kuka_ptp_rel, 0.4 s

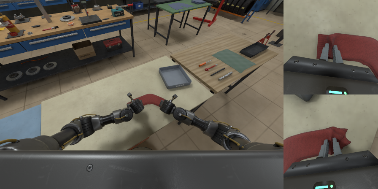R joints 24 28 -62 103 3 -89 86, 505 -213 859, 50 -27 -82, -48 -88 0, 15. L joints 32 12 -76 92 22 -90 70, 513 67 860, 52 18 -83, 33 -95 0, 15. Torso joints 878. Base. Head 0 55. Camera 122 0 1563, 57 0 -82, 0 -100 0

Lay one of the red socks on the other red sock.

R: PTP_REL {A1 -0.78, A2 1.51, A3 0.23, A4 1.27, A5 0.20, A6 0.47, A7 -0.01}
R: GRIP(36.4)
L: PTP_REL {A1 -0.27, A2 1.57, A3 -0.45, A4 1.73, A5 0.32, A6 -0.12, A7 0.21}
L: GRIP(36.2)
